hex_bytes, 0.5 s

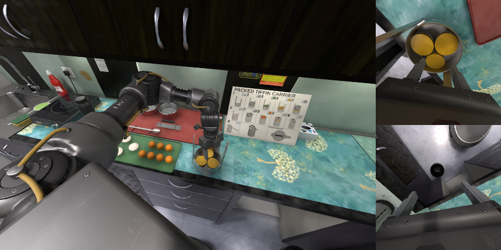R 606 335 -108, 0 100 0, -84 0 54, 110. L 120 573 386, 13 97 -19, 84 0 55, 62. Base. Head 33 44. Camera 663, 0 69 72, 100 0 0

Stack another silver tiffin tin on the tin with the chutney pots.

800800800800800800000D9F85A70089AAACD3D703800800800800800
